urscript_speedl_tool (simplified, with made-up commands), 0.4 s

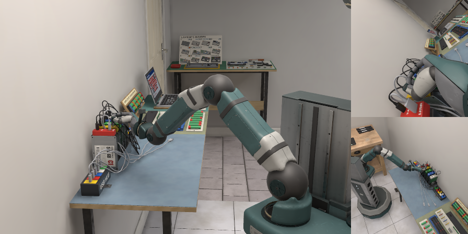R -271 469 1586, -99 -11 12, 12 1 99, 0, tips 19 39 106, 19 52 108, 6 45 62. Base. Camera 681, -1 29 96, 100 2 0

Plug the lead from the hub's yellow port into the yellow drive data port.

speedl(in_tool([-0.023, -0.001, -0.001, 0.00, 0.00, 0.00]), a=5)
rq_move(255)
set_thumb([-0.002, -0.011, 0.008])
set_index([-0.002, 0.010, 0.008])
set_middle([0.000, 0.000, 0.003])
set_base([0.000, 0.000, 0.000])
